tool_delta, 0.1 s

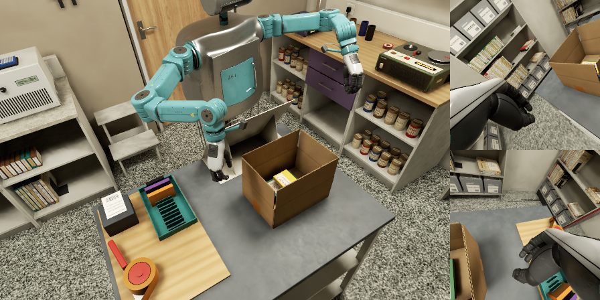R -44 700 633, 28 92 29, -38 38 -84, 26, tips 15 26 124, 21 67 126, 4 68 125. L 455 639 984, 2 100 -9, -26 9 96, 6, tips 15 -36 124, 21 -57 125, 4 -57 125. Base. Camera 972, -5 69 72, 100 7 0

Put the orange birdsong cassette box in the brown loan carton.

R454532499492492476501t500500500i500500500m500500500 Lt500500500i500500500m500500500 B500500500
